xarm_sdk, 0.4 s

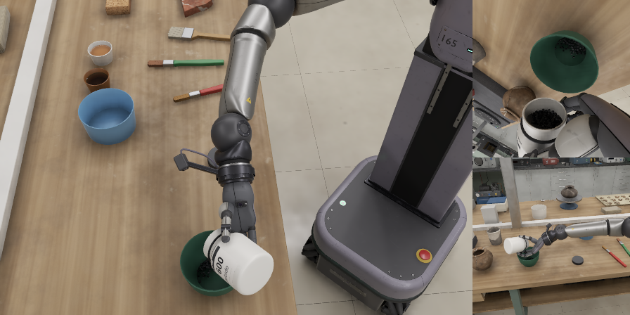R 696 -81 149, 77 60 22, 3 31 -95, 64, tips 14 2 105, 18 78 106, 3 79 105, -11 74 102. Camera 959 157 865, -46 -39 -80, -65 76 -1
arm.set_servo_cartesian([695.6, -80.6, 148.6, -77.1, 12.6, -49.2])
arm.set_gripper_position(675)
arm.move_thumb(13.6, 2.0, 104.9)
arm.move_index(17.6, 78.2, 105.5)
arm.move_middle(3.1, 79.0, 105.0)
arm.move_ring(-10.7, 74.3, 102.2)

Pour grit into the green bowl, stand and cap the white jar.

arm.set_servo_cartesian([696.5, -81.8, 145.5, -85.7, 4.2, -50.4])
arm.set_gripper_position(517)
arm.move_thumb(14.5, 32.0, 101.9)
arm.move_index(16.9, 60.5, 105.6)
arm.move_middle(3.2, 69.5, 105.2)
arm.move_ring(-10.4, 71.1, 102.2)
